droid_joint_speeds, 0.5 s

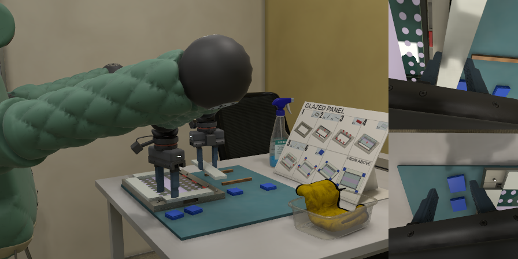R joints 113 41 -112 135 -83 73 69, 523 -87 94, 0 0 -100, -36 93 0, 56. L joints 103 43 -106 111 96 -80 -24, 730 154 84, 1 0 -100, 100 0 1, 40. Torso joints 491. Camera 234 -1225 476, 31 94 -18, 95 -32 -3

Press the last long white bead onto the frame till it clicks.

[0.00, 0.00, 0.00, 0.00, 0.00, 0.00, 0.00, 0.49, -0.02, 0.05, -0.04, 0.04, -0.05, 0.04, 0.17, 0.71, 0.000]
